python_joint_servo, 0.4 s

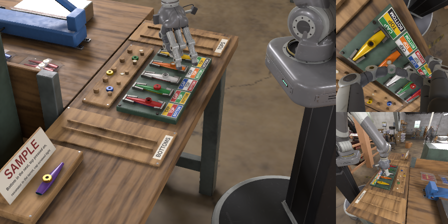R joints 53 28 12 115 -14 53 -160, 405 -288 63, -4 16 -99, -24 96 16, 18, tips 0 -23 158, 30 95 176, 0 18 160, -30 96 176. Torso joints 793. Base. Camera 790 1213 976, -19 -78 -60, -97 23 1
arm.servo_j([0.923, 0.490, 0.201, 2.000, -0.245, 0.927, -2.799])
arm.gripper.move(0.018)
arm.move_thumb(0.000, -0.023, 0.158)
arm.move_index(0.030, 0.095, 0.176)
arm.move_middle(0.000, 0.018, 0.160)
arm.move_ring(-0.030, 0.096, 0.176)
torso.move(0.793)
base.move(0.000, 0.000, 0.000)

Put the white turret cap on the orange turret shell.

arm.servo_j([0.922, 0.504, 0.199, 1.996, -0.246, 0.919, -2.794])
arm.gripper.move(0.003)
arm.move_thumb(0.000, -0.019, 0.156)
arm.move_index(0.030, 0.094, 0.176)
arm.move_middle(0.000, 0.011, 0.157)
arm.move_ring(-0.030, 0.095, 0.176)
